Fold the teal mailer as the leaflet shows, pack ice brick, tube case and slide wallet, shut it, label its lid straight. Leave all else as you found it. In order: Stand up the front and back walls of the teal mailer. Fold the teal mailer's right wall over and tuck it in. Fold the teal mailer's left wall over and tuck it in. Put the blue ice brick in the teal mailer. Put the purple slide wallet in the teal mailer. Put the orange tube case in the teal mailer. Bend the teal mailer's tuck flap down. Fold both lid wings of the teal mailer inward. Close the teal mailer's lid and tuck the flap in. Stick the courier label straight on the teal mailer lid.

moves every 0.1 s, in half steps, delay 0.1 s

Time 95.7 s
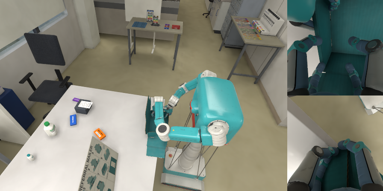C546 R556804475475597501488498401008t500499619i516500623m500520627r483500623e606771533 L534787467503598519559513421065t500540623i540500625m500461625r460500623e537733384

L500534497i498500500m500497500
L499540496i498500500
L500544494
L500546494m500497501
L500546494
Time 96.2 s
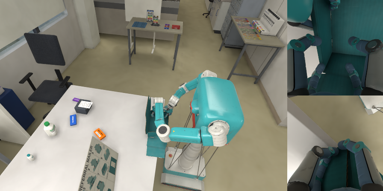C546 R556804475475597501487498401008t500499619i516500623m500520627r483500623e607771533 L534788467503598521559516421066t500540623i540500622m500460622r460500623e537734383

hold
L499538496i497500503
L500528497m500498503
L500514497i496500504
L500502500
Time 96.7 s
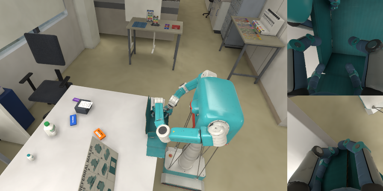C546 R556804475475597501487498401008t500499619i516500623m500520627r483500623e606771533 L534788467503598522559516421066t500540623i540500622m500460622r460500623e537734383

L500502500m500497502
hold
L500506500
hold
Rm500494498 L500506500t500503500i502500500m500495500r496500500
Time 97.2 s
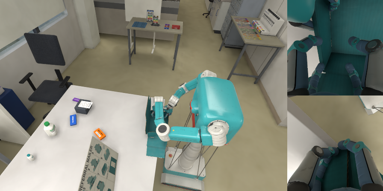C546 R556804475475597501488498401008t500499619i516500623m500520627r483500623e606771533 L535787467503598518559513421067t500540623i539500625m500459624r460500623e537733384

Rm500498499 L500496497t500512500i512500500m500485499r488500500
Rt500499500i501500500m500501500r499500500 L499482493t500520500i524500499m500474498r480500500
Rt500497500i502500500m500502500r497500500 L502466476504500501500t500520500i529500498m500477498r480500500
Rt500496500i504500500m500503499r496500500 L503458452513500499500i516500498m500489499
Rt500495500i505500500m500504499r495500500 L503464421521500496500i505500498
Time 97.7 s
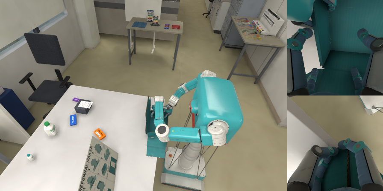C546 R555804475475597501488497401012t500497619i517500623m500523628r482500623e606771533 L534783463503598520559514421111t500560624i563500624m500436623r441500624e536732382

R501496499t500483502i512500500m500507497r486500500 L503472401530500496500m500502500
R501492499t500475503i519500500m500512496r476500499 L508480391534500494500i499500500
R501482499t500473503i523500500m500516497r467500497 L515484390535500493500m500501500
R501460499t500479502i516500500m500512499r471500497 L520488390535500493500e554518336
R500440500t500487501i507500500r478500497e470482501 L526492390537500495500
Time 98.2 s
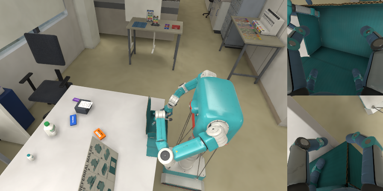C546 R556801475475597501488498401053t500470623i538500623m500536624r456500622e606771533 L536777437507588547561534428114t500564623i564500623m500437623r437500624e538738344

R499430499500502500500i499500500m500502500r497500500e452466511 L527494391537502495500
R496432496499506499500i498500500r506500502e439456512 L530496394537502495500
R486450486499516496500r512500503e438462494 L537502398537500495500
R475468474497526492500r512500502e441470474 L547510403534500494500
R468478465496532490500r510500501e442470467 L553514405534500494500
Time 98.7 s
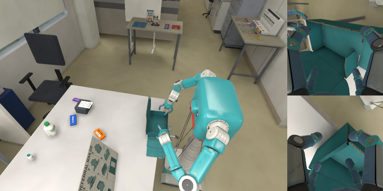C546 R554787474476597501482497402066t500460623i540500623m500540624r449500622e593762534 L543776412510569572563552442114t500564623i564500623m500437623r437500624e563737305

R463484463496534490500r507500500e442466467 L554518410533502496500
R462488464494536489500e445462470 L555524425528504503500
R463490466494536489500e449460471 L558528445525508511500
R463492466496538490500e453460473 L561532465523512523500
R463496463496536490500e458460472 L561536479518516530500
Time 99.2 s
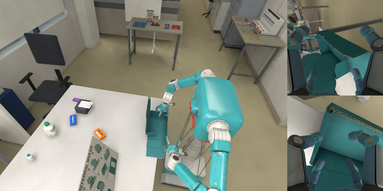C546 R543783463488599503449496414066t500460623i540500623m500540624r460500623e578753525 L559782389512545588559568457114t500564623i564500623m500437623r437500624e592732289

R463500463494536489500e461460472 L561536485517516531500
R463502466494536489500e466460472 L559536486517516531500
R468510470494534491500e473468473 L550530487514514528500
R473520473496528493500e482480476 L540522492510510521500
R483546483499518496500e496504482 L521512496506506511500
